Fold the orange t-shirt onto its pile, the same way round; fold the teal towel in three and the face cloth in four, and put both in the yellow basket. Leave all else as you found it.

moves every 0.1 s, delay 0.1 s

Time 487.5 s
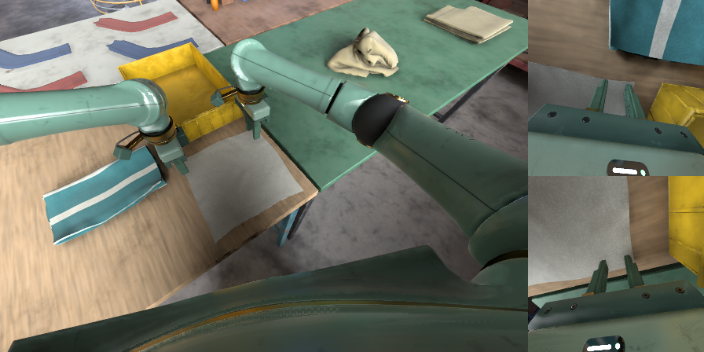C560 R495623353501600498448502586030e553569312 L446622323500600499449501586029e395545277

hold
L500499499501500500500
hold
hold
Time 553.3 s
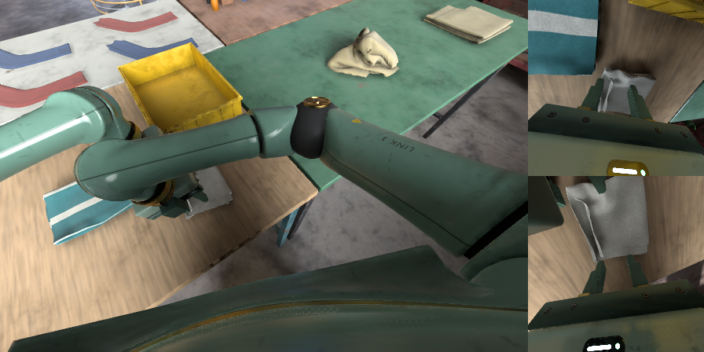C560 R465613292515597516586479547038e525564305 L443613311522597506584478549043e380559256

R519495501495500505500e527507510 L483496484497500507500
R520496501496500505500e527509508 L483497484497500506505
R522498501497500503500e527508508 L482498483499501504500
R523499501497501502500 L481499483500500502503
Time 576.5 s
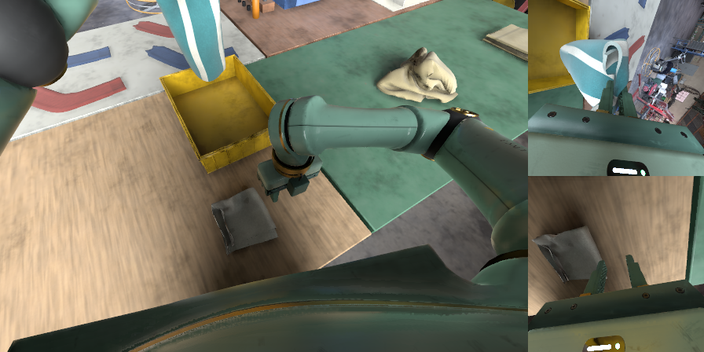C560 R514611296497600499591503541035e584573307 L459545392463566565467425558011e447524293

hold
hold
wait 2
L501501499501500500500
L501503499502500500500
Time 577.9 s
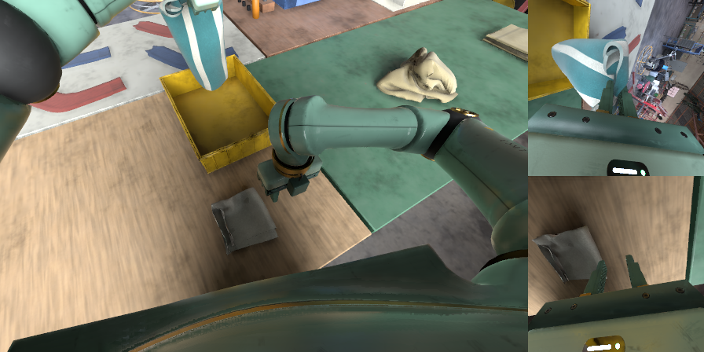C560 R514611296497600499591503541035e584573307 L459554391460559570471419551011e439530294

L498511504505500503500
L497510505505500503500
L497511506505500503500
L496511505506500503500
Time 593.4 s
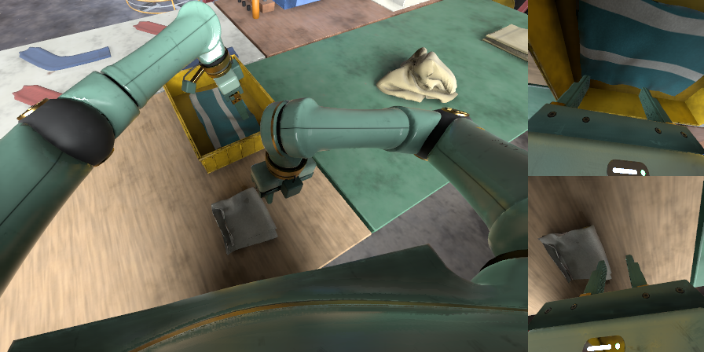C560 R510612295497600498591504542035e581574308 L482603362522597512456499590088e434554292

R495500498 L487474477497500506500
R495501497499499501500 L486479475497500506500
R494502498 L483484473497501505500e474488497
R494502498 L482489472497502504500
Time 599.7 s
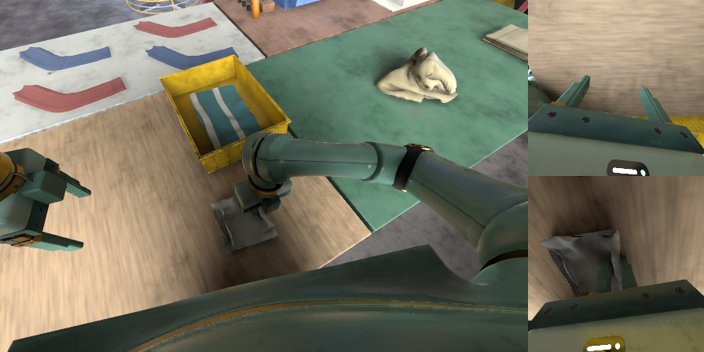C560 R499626292488599495589513544014e575588299 L421590275500600500472500596088e366542228

R498502498499500501496
hold
R499502499500500501494
R500502499499500500494
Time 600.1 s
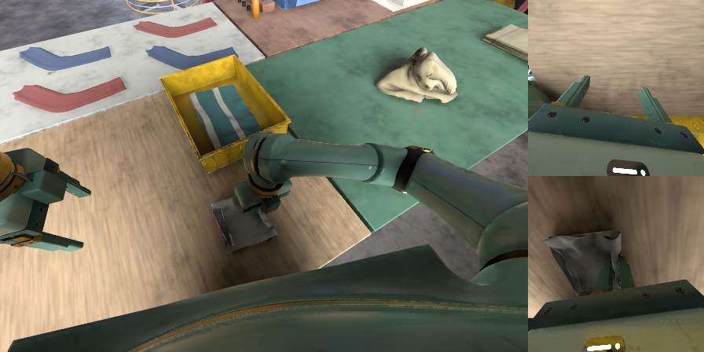C560 R499625291487599494589514544009e576589299 L421590275500600500472500596088e366542228

R500503499500500500495
R500503499500500500495
hold
R501503500
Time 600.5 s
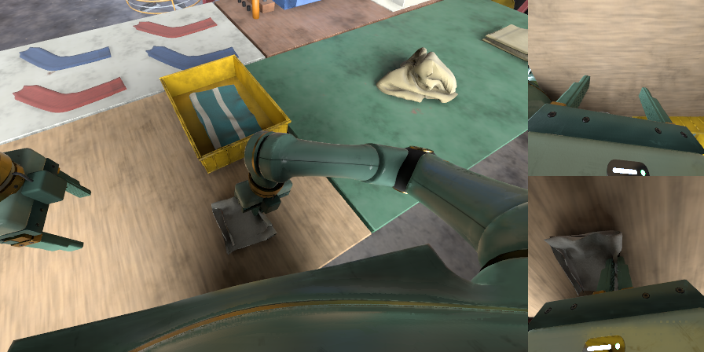C560 R499625291486599494589515544008e576589299 L421590275500600500472500596088e366542228

hold
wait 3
R499500499
R498497498
R496493497500499500500
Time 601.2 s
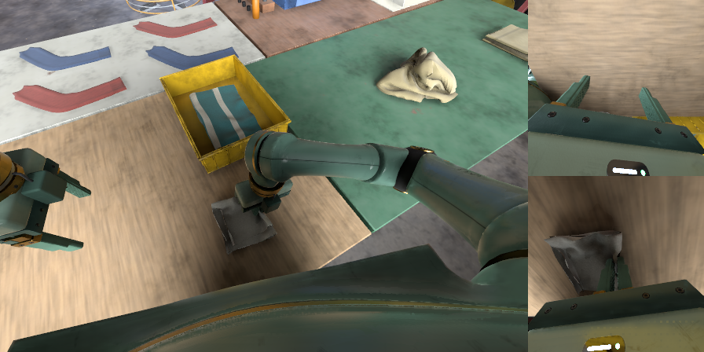C560 R499625291487599493589515544006e575588300 L421590275500600500472500596088e366542228

R495489496
R494485495
R494483495499500501500
R494481496
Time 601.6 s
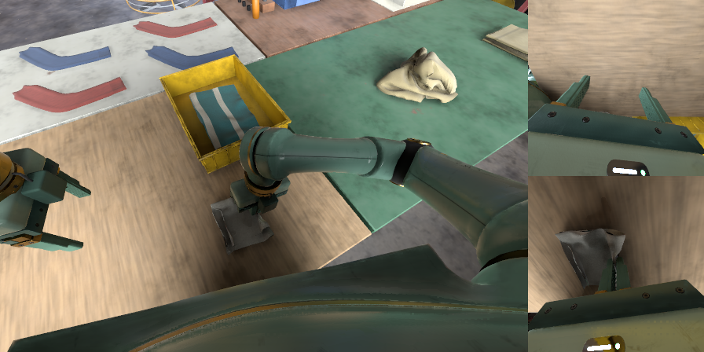C560 R496620289486599493588515545004e572584303 L421590275500600500472500596088e366542228

R495481497499500501490
R497481499499501501500e494489509
R498481500499502501500e496489508
R498481501500503500500e496486509
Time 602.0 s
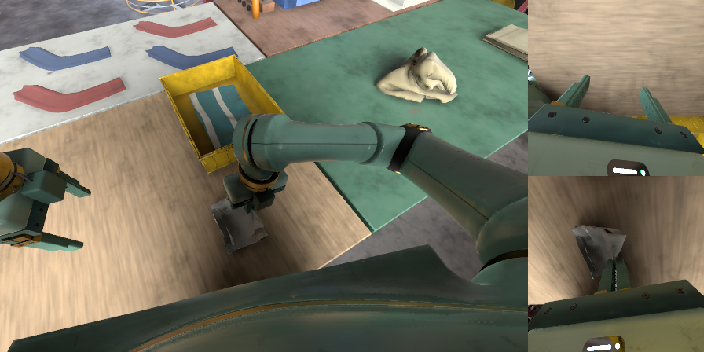C560 R495612289485598492588517543004e570579307 L421590275500600500472500596088e366542228

R498481501500504500500
R499481502500505500500 L500500499
R498481503500505501500
R498481504500505501500
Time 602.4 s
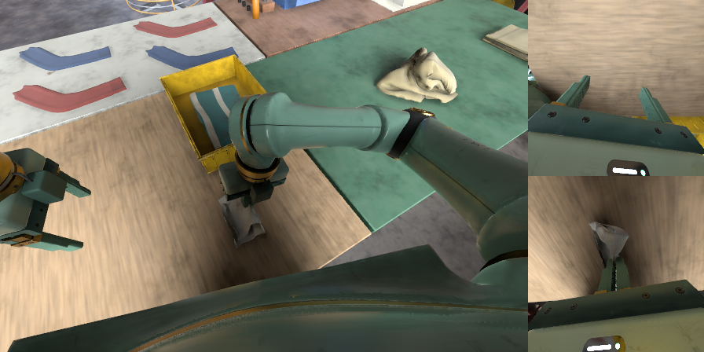C560 R494604290484598493591518538004e569572311 L421590275500600500472500596088e366542228

R497481503499505501500
R497481503499505500500e496485507
R497482504500505500500e495486506
R497483504500504500500
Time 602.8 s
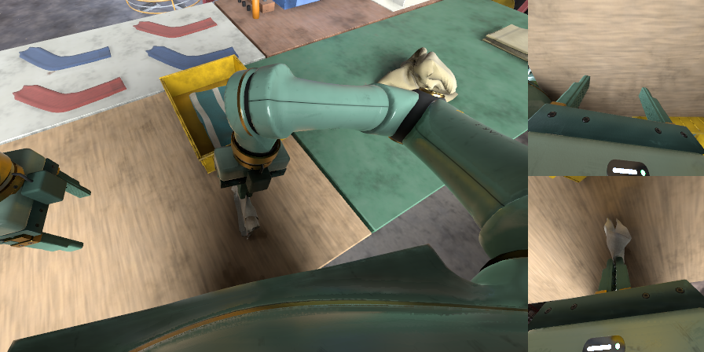C560 R493596291482598494593519531004e567565314 L421590275500600500472500596088e366542228

R497485503500504501500
R498489502
R499493502500502500500
R500496501
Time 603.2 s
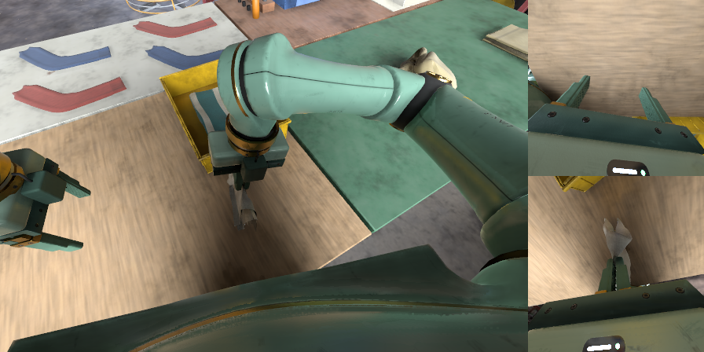C560 R492591293481598495594519527004e567561316 L421590275500600500472500596088e366542228

hold
hold
hold
hold
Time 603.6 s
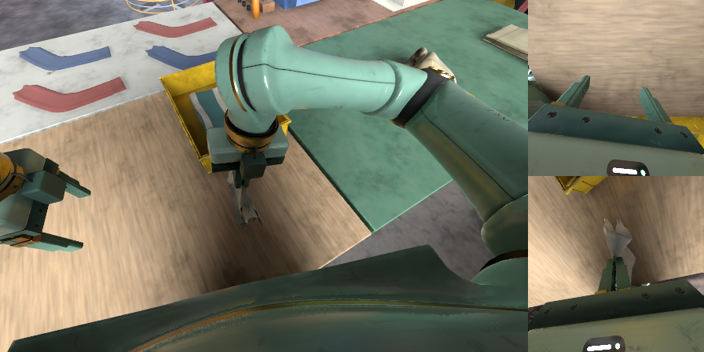C560 R492590293482598495595519526004e566560316 L421590275500600500472500596088e366542228

hold
hold
hold
hold
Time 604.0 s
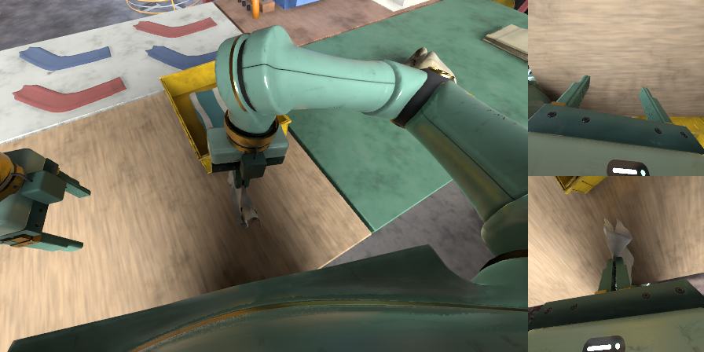C560 R492590293482598495595519526004e567560316 L421590275500600500472500596088e366542228

hold
hold
hold
hold
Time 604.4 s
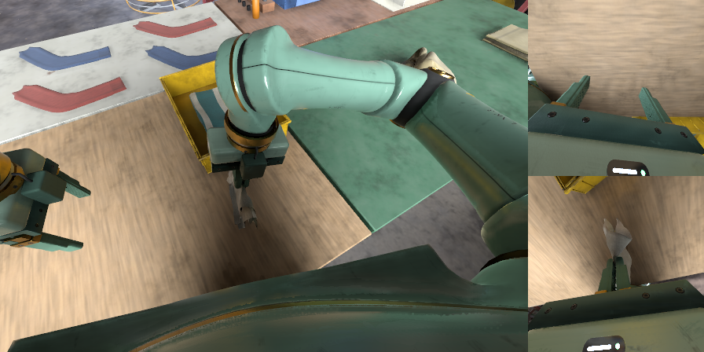C560 R492590293482598495595519526004e567560316 L421590275500600500472500596088e366542228

hold
hold
hold
hold
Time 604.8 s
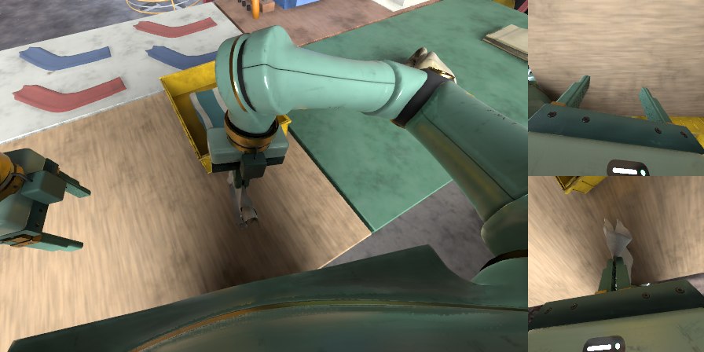C560 R492590293482598495595519526004e567560316 L421590275500600500472500596088e366542228

hold
hold
hold
hold
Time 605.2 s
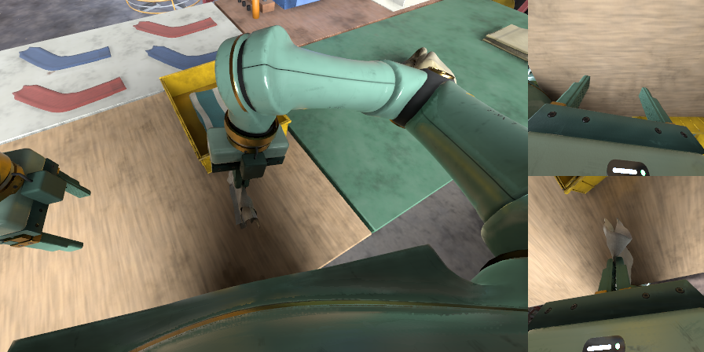C560 R492590293482598495595519526004e567560316 L421590275500600500472500596088e366542228

hold
hold
hold
R500497501500501501500
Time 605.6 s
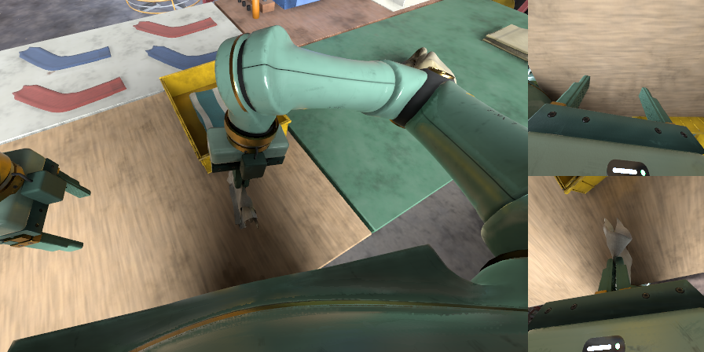C560 R492590293482598495595519526004e567560316 L421590275500600500472500596088e366542228

R500494504500503501500
R501490507500505501500
R501486509500506501500
R500483511500508502500
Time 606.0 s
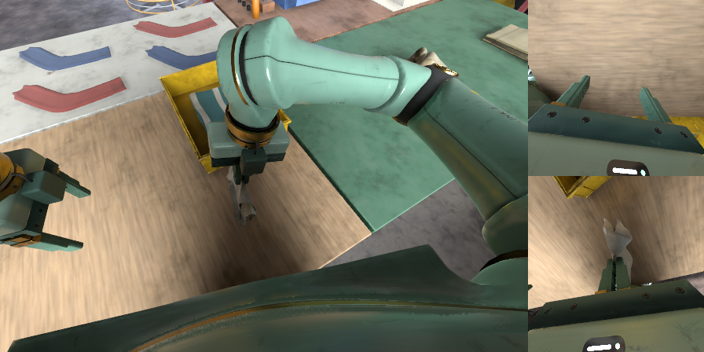C560 R492588295480598496596520522004e568557317 L421590275500600500472500596088e366542228

R500481513500510503500e505489502
R500480516500511503500e506489502
R499479518500512503500e505487502
R499480519500512503500
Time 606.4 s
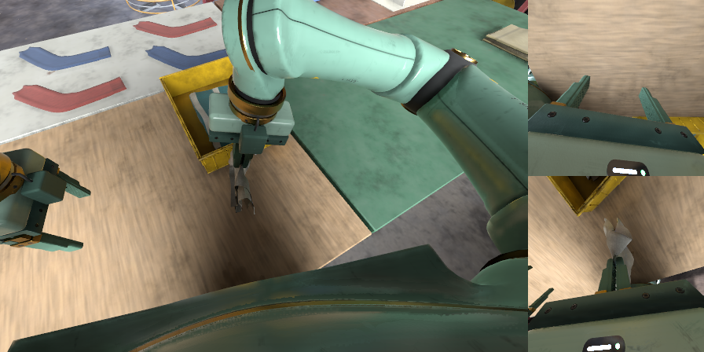C560 R492580301476597499597524508004e570552317 L421590275500600500472500596088e366542228

R499482519500512503500
R498486521500513504500
R497489521500513504500
R496493522501512504500
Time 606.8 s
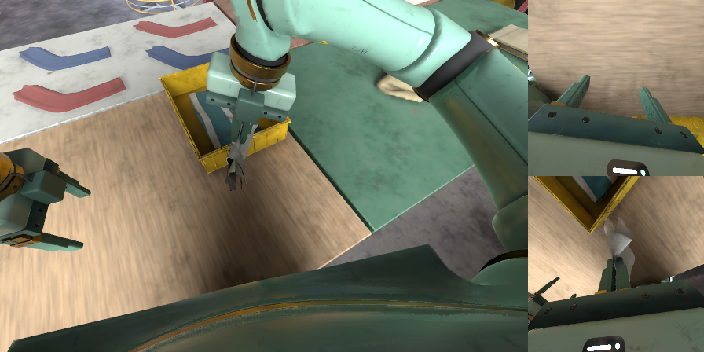C560 R491573309472596503595529490004e572548318 L421590275500600500472500596088e366542228

R496495523502512504500e501504499
R496496524502512505500e501507499
R496497524502512505500e500506499
R495497525503512505500e500504500
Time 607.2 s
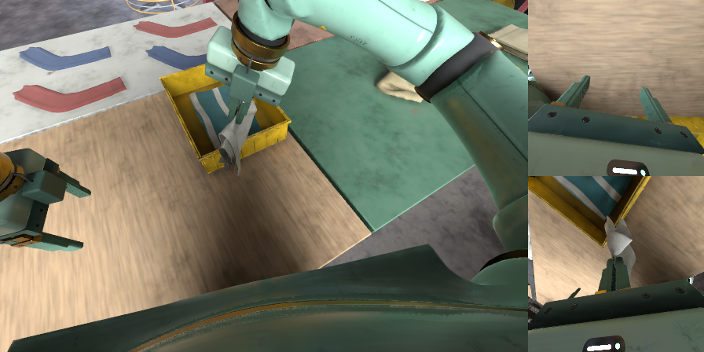C560 R489571319467594510590534475004e573550318 L421590275500600500472500596088e366542228

R494496526503512505500e498504500
R494497526503513505500e497504500
R494497527503513505500e495504499
R493498527503512504500e494505499
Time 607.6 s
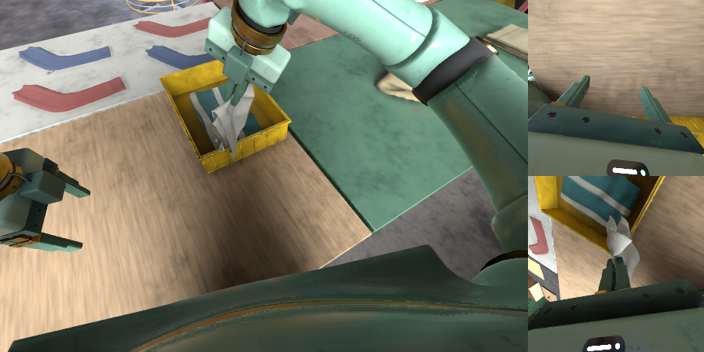C560 R487570330464591519582541461004e572551317 L421590274500600500472500596088e366542228

R492498527503512505500
R491498528502512505500
R490498528502512505500
R489498528503512505500
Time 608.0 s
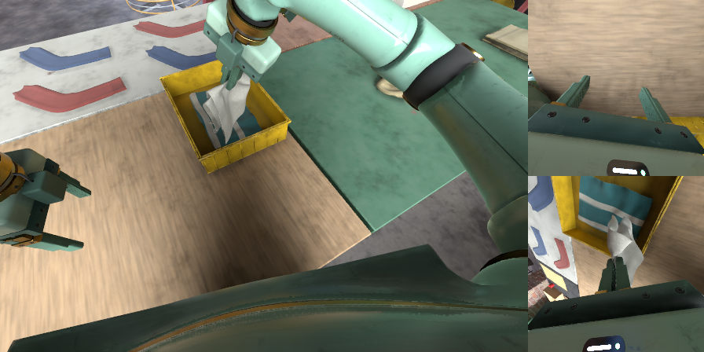C560 R483570342462588528572547449004e568552318 L421590275500600500472500596088e366542228

R488498529504512505500
R486499530504510505500
R485500533505508504500
R482502535506507504500
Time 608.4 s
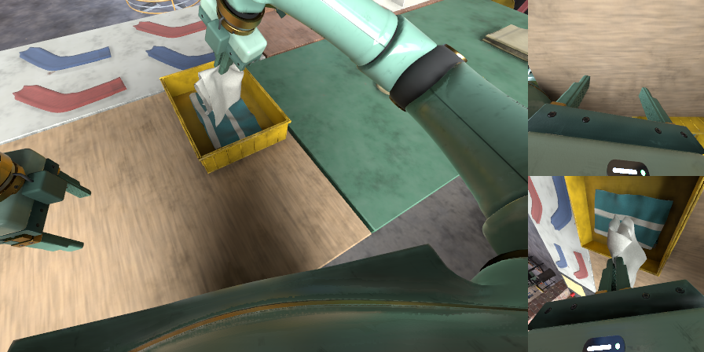C560 R478569355462584538560554441004e562553318 L421590275500600500472500596088e366542228

R480503537506508504500
R479505538506508505500
R479506538506507505500
R480508537506507504500
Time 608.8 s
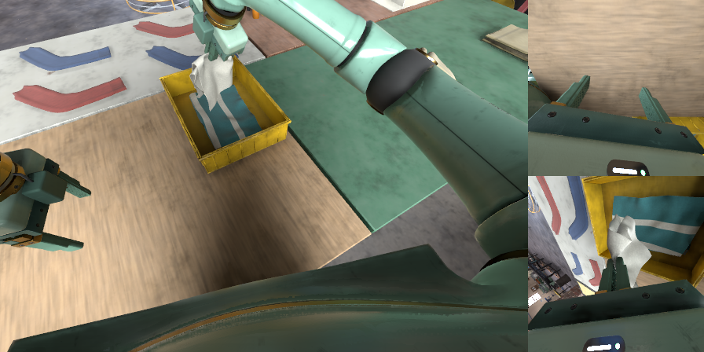C560 R470571370462579548550561439004e551554317 L421590275500600500472500596088e366542228

R481508535506507504500
R482509531506507504500
R485510526506507504500
R488510521506506504500
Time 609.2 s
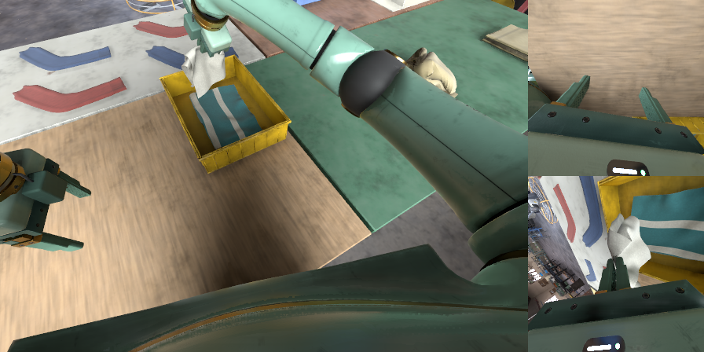C560 R463576384463574556541567438004e540553314 L421590275500600500472500596088e366542228

R491511516505505504500
R493513512504503503500
R495516508503501502500
R496517505503500502500
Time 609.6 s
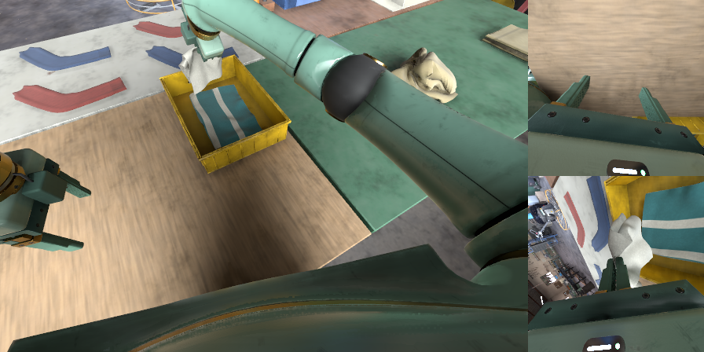C560 R459581391464569563534572440004e535555313 L421590275500600500472500596088e366542228

R497516503
R498513502502500501500
R499509502
hold
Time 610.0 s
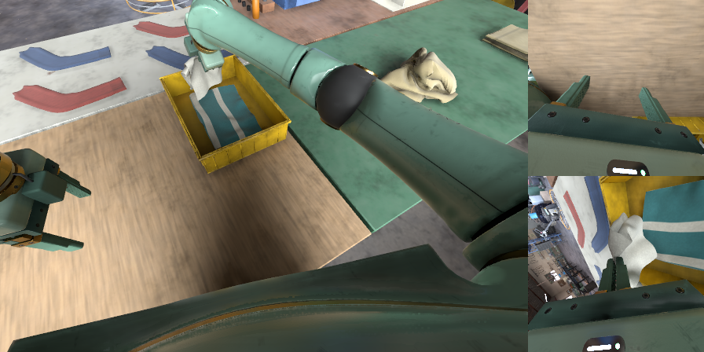C560 R458587393463566565533575442004e535557312 L421590275500600500472500596088e366542228

hold
hold
R502502498
R503504497
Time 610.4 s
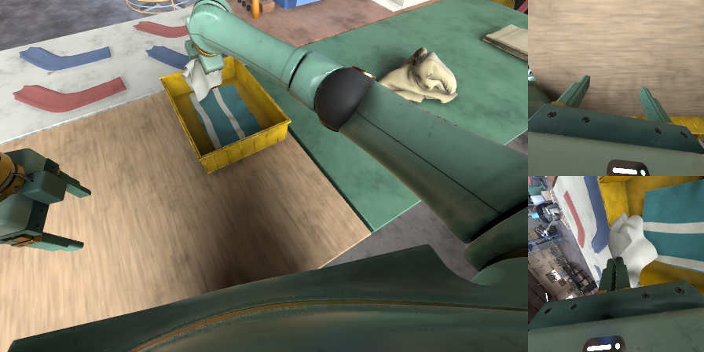C560 R458588393463566565533575442004e535558312 L421590275500600500472500596088e366542228

R504508496499500500500
R504510494498500499500
R504512492498500499500
R504512491498500498500
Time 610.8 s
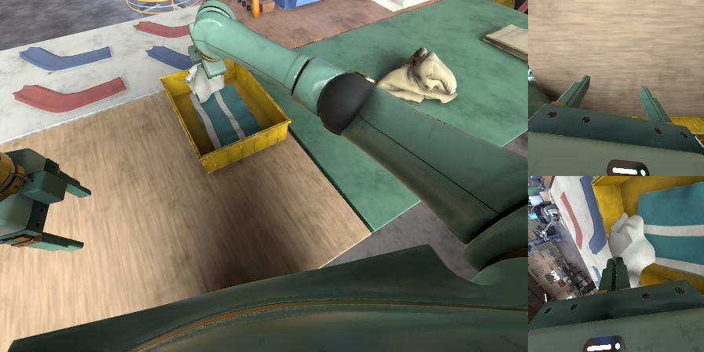C560 R460592391463568564534574441004e537561311 L421590275500600500472500596088e366542228

R506513490497500498500
R506511489496500498500
R507511488495500498500
R507511488495500497500
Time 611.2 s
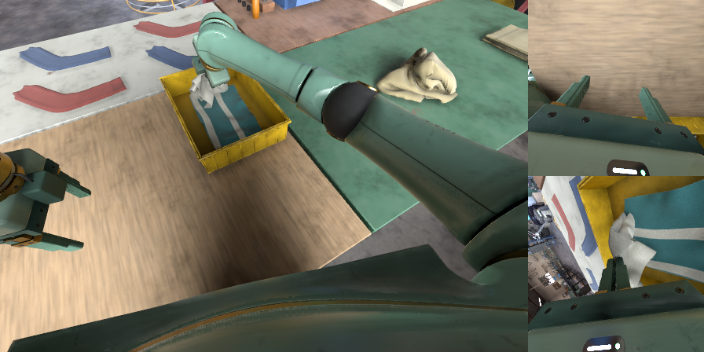C560 R462597387465571561536570438004e540564311 L421590275500600500472500596088e366542228

R507511488495500497500e507503501
R507510488495500497500
R507510488495500498500
R507510488495500498500
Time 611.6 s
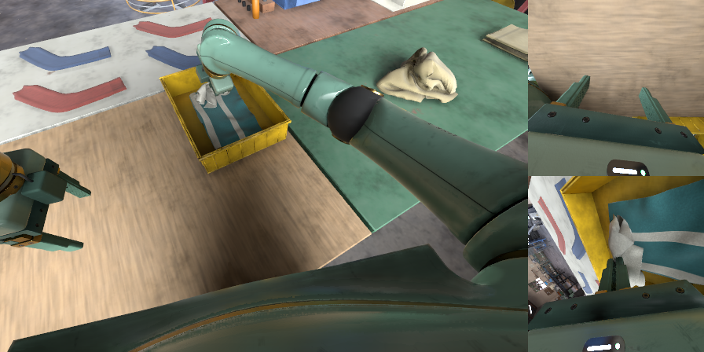C560 R465601382468577556538564433004e543566311 L421590275500600500472500596088e366542228

R507510488495500497500
R506510488495500497500
R506510488495500497500
R507510488495500497500
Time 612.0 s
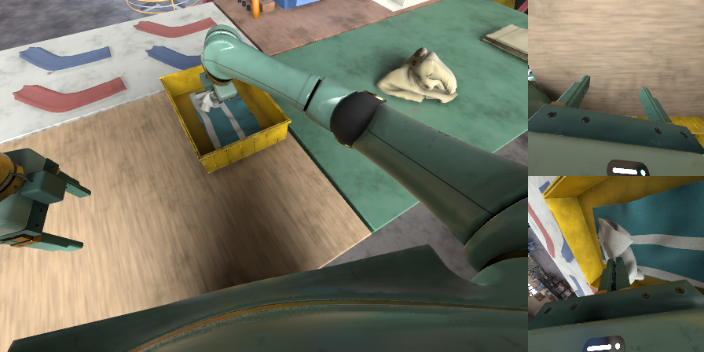C560 R467606377471582550541558429004e544568311 L421590275500600500472500596088e366542228

R507509489495500497500
R506509489495500497500
R506509489495500497500
R507509489495500497500
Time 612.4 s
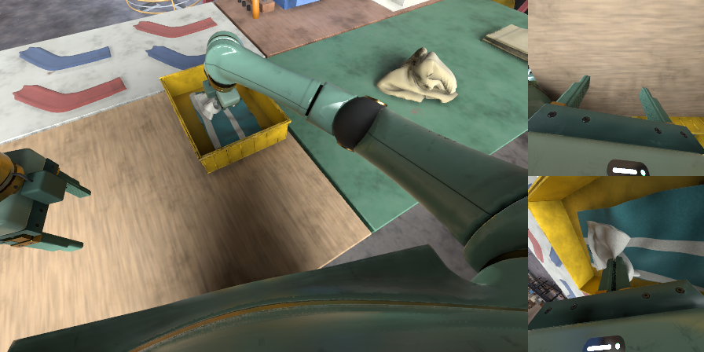C560 R470610372475586544543551426004e545570310 L421590275500600500472500596088e366542228

R507508490495500497500
R506507490495500497500
R505506490495500497500
R505506490495500498500
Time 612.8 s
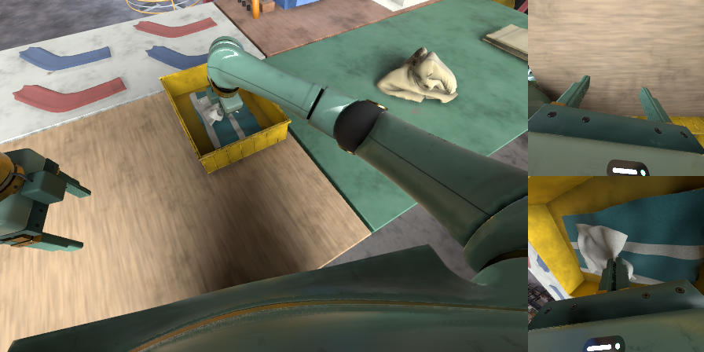C560 R473614368478590538545544422004e546571310 L421590275500600500472500596088e366542228

R505506491496500498500
R504507492496500498500
R504506493497500498500
R503505494497500498500
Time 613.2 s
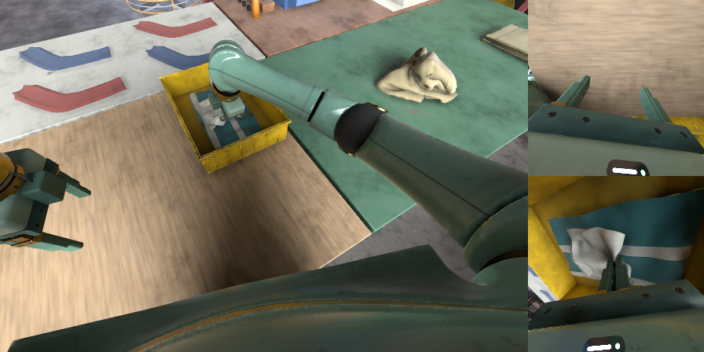C560 R474616365481592533546538420004e547572309 L421590275500600500472500596088e366542228

R503504496
R502502497499500499500
R501501498
hold
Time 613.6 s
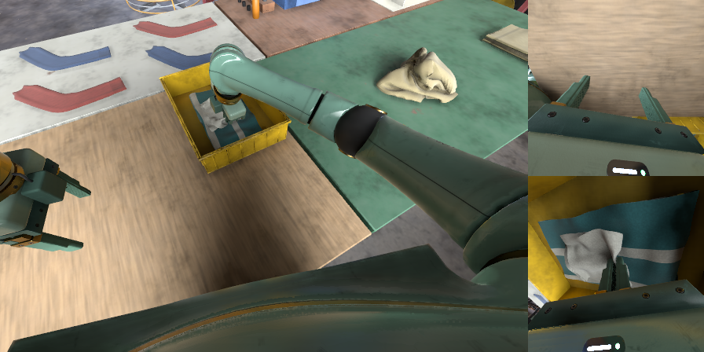C560 R475618363482593531547536419004e547573309 L421590275500600500472500596088e366542228

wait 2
R501499499499501500500
R501499498499501500510
R501499497
R502498497500500500518
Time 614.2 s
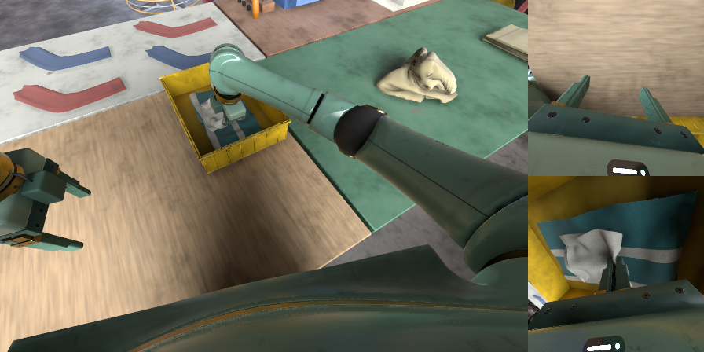C560 R475618363483594531546535418014e547573309 L421590275500600500472500596088e366542228

R502496497499500499500
R502496496497500498510
R502495496495500497500
R502494496494500497500
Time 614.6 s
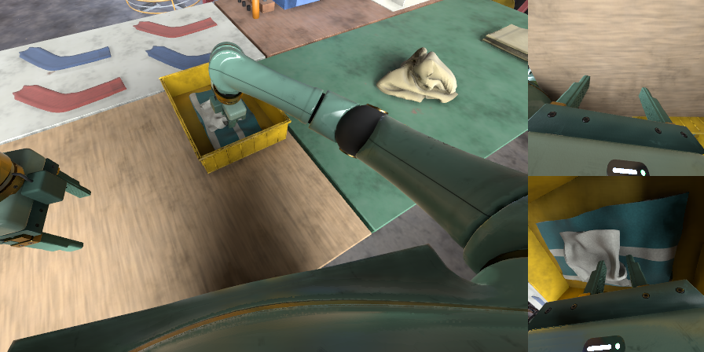C560 R476617362484595528546532417036e546572310 L421590275500600500472500596088e366542228

R502491497494500497500
R501488498493500496500
R500482500494500496500
R499477500495500497500
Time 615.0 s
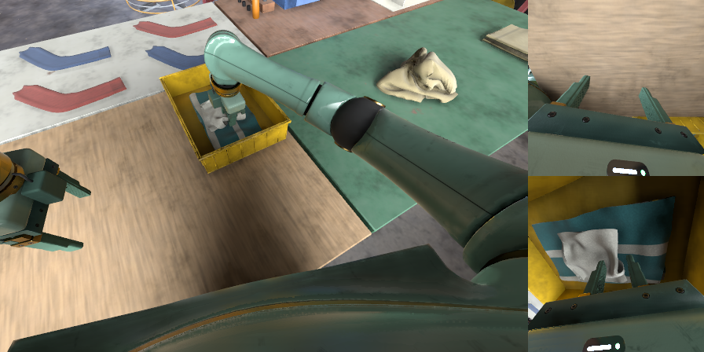C560 R477613361489598519548522415036e542567311 L421590275500600500472500596088e366542228

R500475501496500498500
R500474501497500498500
R500477501498500499500
R499482501499500499500
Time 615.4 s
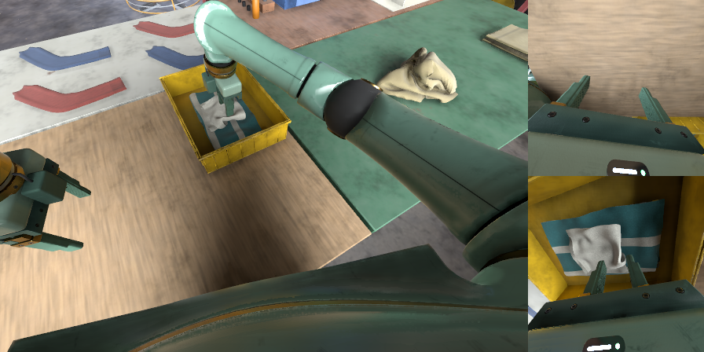C560 R476603361492599514548516414036e538560312 L421590275500600500472500596088e366542228

R499489500
hold
R501499500
R501500500
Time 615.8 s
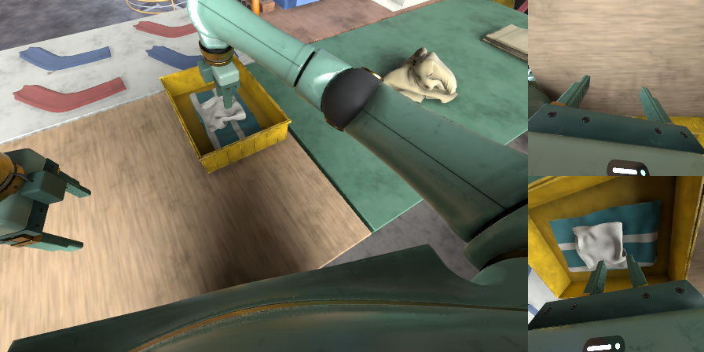C560 R476599361493599513548515414036e538558312 L421590275500600500472500596088e366542228

hold
hold
R499501501500500500473
R497504502
R495506504501499501500
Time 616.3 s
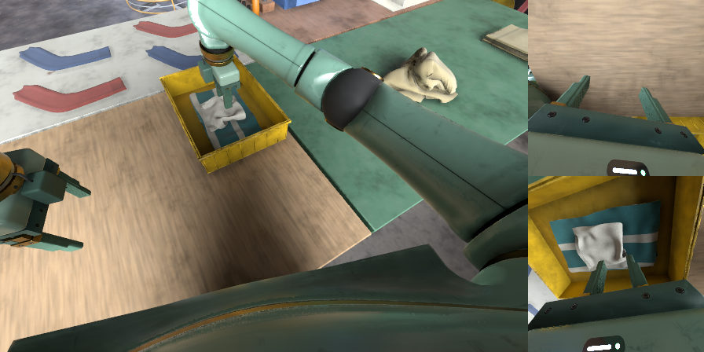C560 R476600362493599513548515414022e537558312 L421590275500600500472500596088e366542228

R494508505502499501500
R493510506503500502500
R493511506503500502500
R494512505503500502500
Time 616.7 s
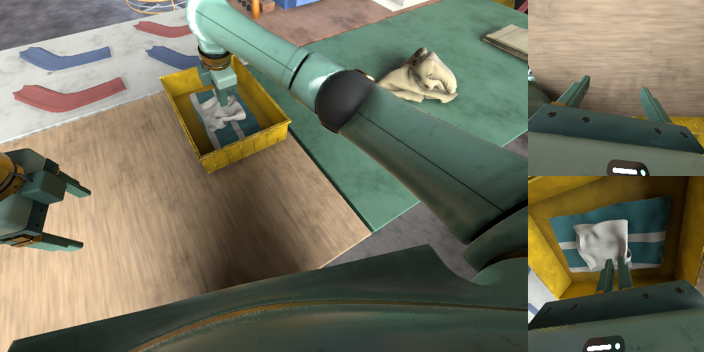C560 R473603364491598516548518414009e534559311 L421590275500600500472500596088e366542228

R495512504503500501500
R496513503
R496513502
R497513502
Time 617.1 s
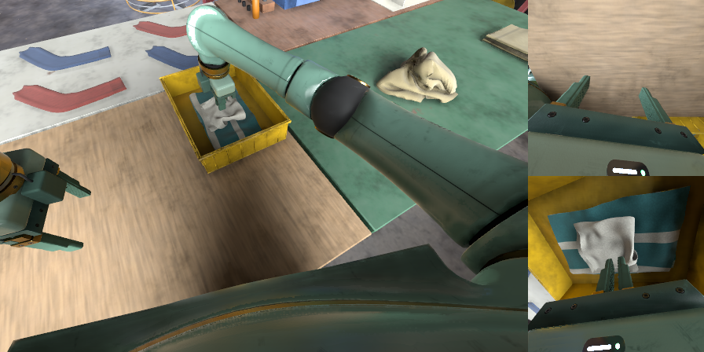C560 R471609366490598518549521415009e532560310 L421590275500600500472500596088e366542228

R498512501
R499511499
R500509498499500500500
R501507497497500499500
